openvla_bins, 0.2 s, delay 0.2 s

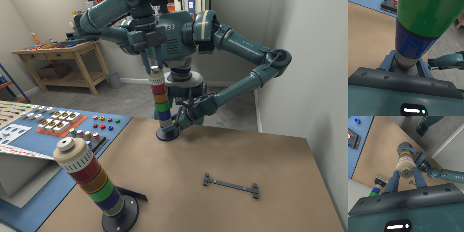R -68 -169 546, 14 78 61, 84 -42 34, 37. L -31 39 704, -77 37 51, 22 -61 77, 55. Base. Camera 500, -13 -79 -60

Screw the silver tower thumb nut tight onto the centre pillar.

128 128 128 128 130 129 51 128 128 128 128 128 128 106 128 128 128
